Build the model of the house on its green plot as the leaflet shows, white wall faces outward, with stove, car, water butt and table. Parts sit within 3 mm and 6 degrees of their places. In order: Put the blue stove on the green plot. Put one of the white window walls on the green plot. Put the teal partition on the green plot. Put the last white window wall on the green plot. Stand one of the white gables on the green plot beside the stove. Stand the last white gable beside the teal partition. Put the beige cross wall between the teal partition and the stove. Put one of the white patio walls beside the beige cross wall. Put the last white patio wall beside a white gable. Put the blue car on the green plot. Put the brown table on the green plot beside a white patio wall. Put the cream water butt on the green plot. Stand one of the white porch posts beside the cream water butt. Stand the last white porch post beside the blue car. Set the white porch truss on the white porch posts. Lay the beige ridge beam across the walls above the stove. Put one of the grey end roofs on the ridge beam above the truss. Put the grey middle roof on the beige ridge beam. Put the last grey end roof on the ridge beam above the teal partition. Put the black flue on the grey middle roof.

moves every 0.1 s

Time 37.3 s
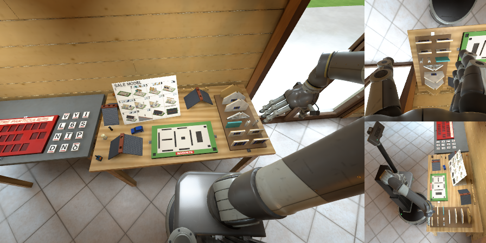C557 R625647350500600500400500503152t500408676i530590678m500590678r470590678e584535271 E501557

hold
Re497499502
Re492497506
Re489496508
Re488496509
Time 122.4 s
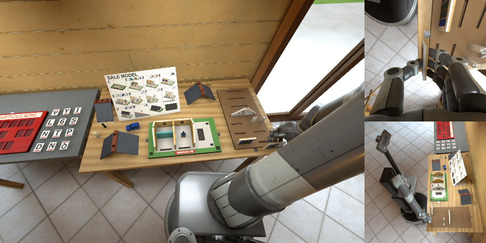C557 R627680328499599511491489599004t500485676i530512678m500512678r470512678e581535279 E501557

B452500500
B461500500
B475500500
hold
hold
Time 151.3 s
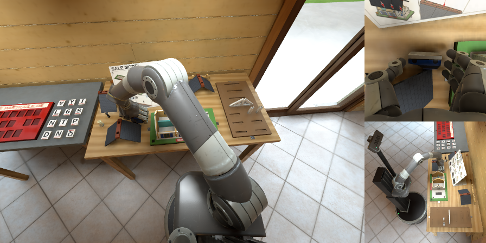C557 R427699383502598521600498501097t500438676i530559678m500559678r470559678e490571323 E501557

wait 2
R500500500
hold
Rt500506500i500496500m500495500r500496500
Rt500507500i500490500r500489500
Rt500506500i500495500m500494500
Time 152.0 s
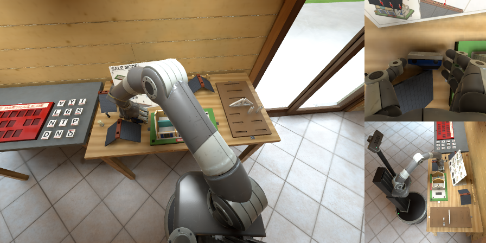C557 R427700383502598521600498501090t500442676i530556678m500556678r470556678e490571323 E501557

Ri500495500m500495500r500495500
Rt500501500i500496500m500495500r500497500
Rt500501500m500495500r500499500
Rt500504500
Rt500505500
Rt500501500m500499500r500499500
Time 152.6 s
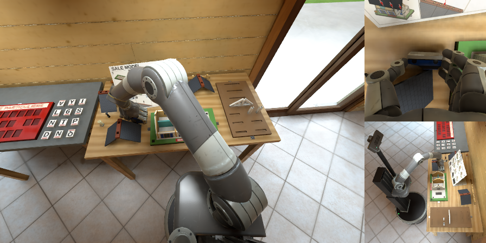C557 R427700383502598521600498501081t500446676i530549678m500550678r470549678e490571323 E501557

Rt500504500i500497500m500497500r500497500
Rt500508500i500495500m500494500r500495500
Rt500509500
Rt500510499i500495499m500492499r500495499
Rt500508499
Rt500506499i500496500m500493500r500499500
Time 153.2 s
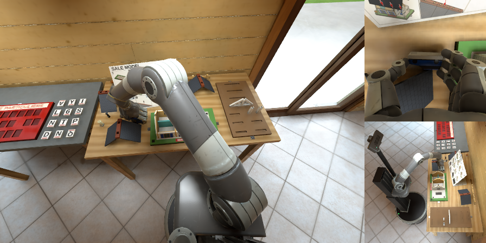C557 R427700383502598521600498501080t500448676i530546678m500551678r470543678e490571323 E501557

Rt500504499i500498500m500494500r500501500
Rt500503500i500499500m500495500
Rt500502500r500502500
R500497500t500501500i500499500m500496500
R500495500i500500501
R500494500t500502500m500495500
R501494500t500504500i500499500m500494500
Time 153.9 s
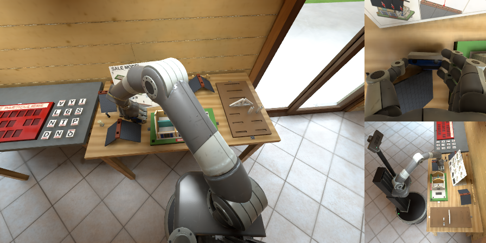C557 R427698383502598521600498501081t500446676i530547679m500550678r470545678e490571323 E501557

R501493500i500498499
R500494500
Rm500495500
Ri500499500
hold
hold
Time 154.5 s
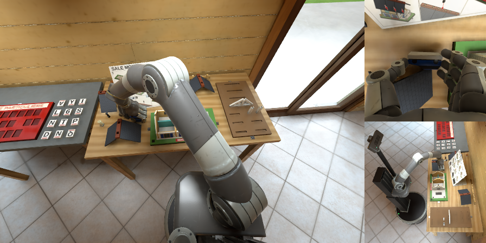C557 R428696383502598521600498501080t500446676i530546678m500550678r470545678e491569323 E501557

R500491500
R501480500
R505464500500501501500
R511452500499503503500
R521446500497505505500e534466491
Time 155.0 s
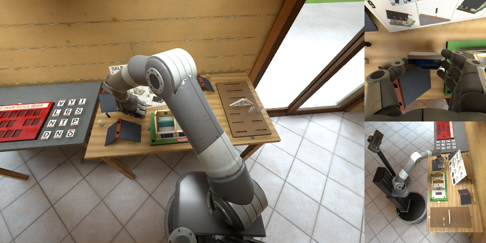C557 R429684383501598521600499499080t500446676i530546678m500550678r470545678e497560319 E501557

R531448501496508507500e543466491
R542455502494511510500
R550463501493513512500
R555472501491515512500e546473484
R557480501490516513500e539478483
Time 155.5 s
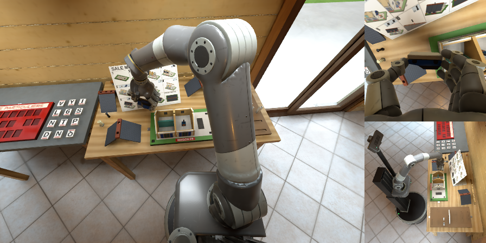C557 R453658383484598512595518476080t500446676i530546678m500550678r470545678e522543311 E501557

R559487502489516513500e536484485
R561491502488516513500
R563495502487516513500
R564498502486516513500
R564501502485516512500
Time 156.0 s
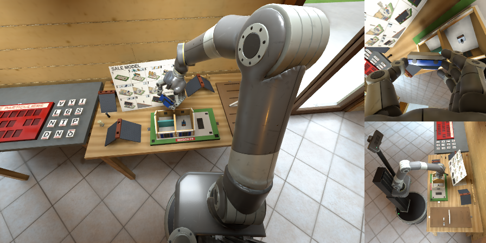C557 R482653383464593501579531446080t500446676i530546678m500550678r470545678e542537305 E501557

R564502502484516512500
R564502501483516512500
R565501502482515512500e537514515
R564501502482514511500e538519517
R564503502481513510500e537522518
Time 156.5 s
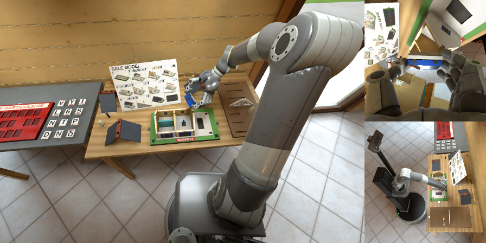C557 R521653383441579487548523415080t500446676i530546678m500550678r470545678e561542311 E501557

R561511501481512509500e537528522
R557522501482511509500
R546537501486509507500
R532551501490506504500
R517556500494503502500
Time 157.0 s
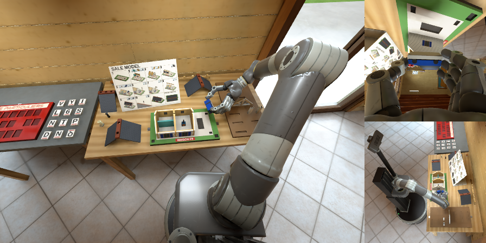C557 R546665384427566479530503405080t500446676i530546678m500550678r470545678e579561324 E501557

R509556500497501501500
R504544499e511528514
R501529499e508518508
R500516499500501499500
R499509500
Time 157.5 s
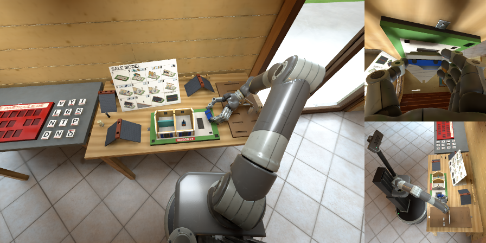C557 R550689383426563477529499404080t500446676i530546678m500550678r470545678e585576332 E501557

hold
hold
R500500500
hold
hold
R501502500500500501500
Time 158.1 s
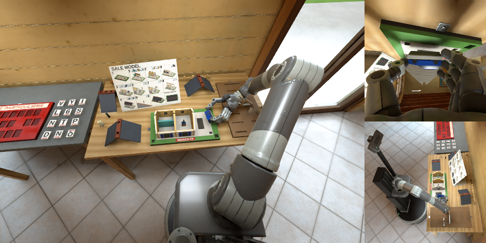C557 R550690384426563478528499404080t500446676i530546678m500550678r470545678e585576332 E501557

R501505500500500502500
R501508500500500502500
R501508500499500502500
R501506500499500502500
R500506500500500502500
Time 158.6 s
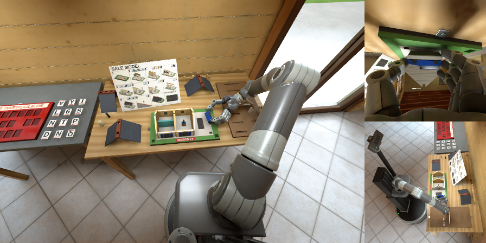C557 R551694384424560477528499404080t500446676i530546678m500550678r470545678e587581333 E501557

R500504500
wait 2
Rt500502500m500497500
Rt500501500i500500501m500499500
Rt500499500i500501500m500501500r500501500
Rt500497500i500503500m500503500r500503500
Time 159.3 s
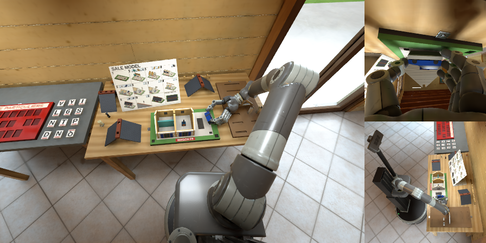C557 R551695384423560477528499404082t500446676i530546678m500551678r470545678e587582334 E501557

Rt500496500i500505500m500504500r500505500
Rt500493500i500510500m500506500r500510500
Rt500490500i500519500m500510500r500515500
Rt500493500i500522500r500513500
Ri500520500
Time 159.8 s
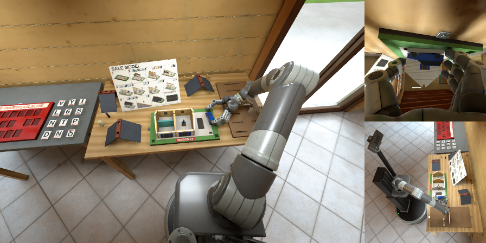C557 R551695384423560477528499404100t500437676i530559678m500560679r470559678e587582334 E501557

Ri500514499
hold
Ri500504499
Ri500501500
Ri500499500
Ri500497501
Ri500496501
Ri500494501
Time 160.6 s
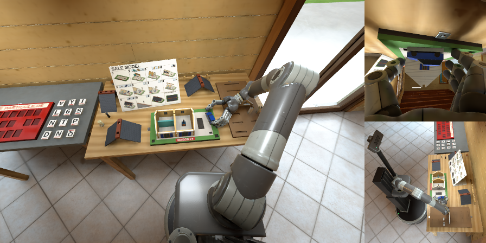C557 R551695384423560477528499404103t500436676i530570677m500562678r470562678e587582334 E501557

R500498500t500491500i500502501m500508500r500508500
R500491500501500499500t500488500i500506501m500511500r500511500
R499484500502500495500i500506500e494479491
R498480499504500485500e481459485
R497479499506500476500r500502500e464445481
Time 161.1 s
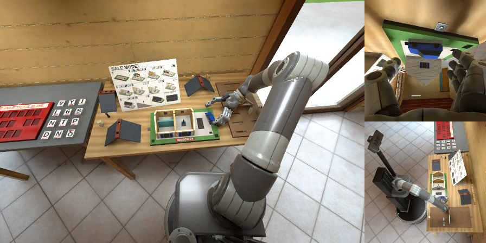C557 R550688383434572480528499404124t500425676i530574678m500573679r470573678e583572330 E501557

R495484499508500470500i500499500
R496493498508499466500
R497497498508500466500
R496499499508500469500e445471483
R497500499507500474500e455482488
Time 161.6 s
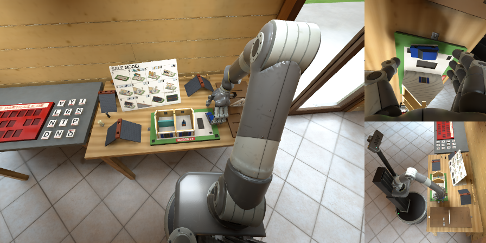C557 R550686383485599493526498404125t500424676i530573678m500573678r470573678e554548320 E501557

R498502500505500482500
R499504500503500489500
R500505500501499493500
hold
R500501500500500499500
